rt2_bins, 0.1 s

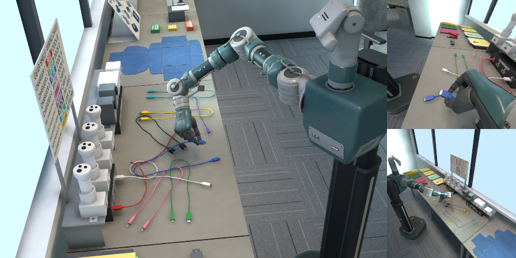R 217 -506 92, -29 35 -89, 78 63 0, 5, tips 16 32 124, 16 59 126, 6 45 63, -10 43 56, -22 42 51. Base. Camera 1038 721 1168, -45 -69 -57, -82 58 -5

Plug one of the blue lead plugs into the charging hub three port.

0 137 128 129 128 128 105 255 128 130 127 129 127 128 128 128 128 128 128 128 128 128 128 128 128 128
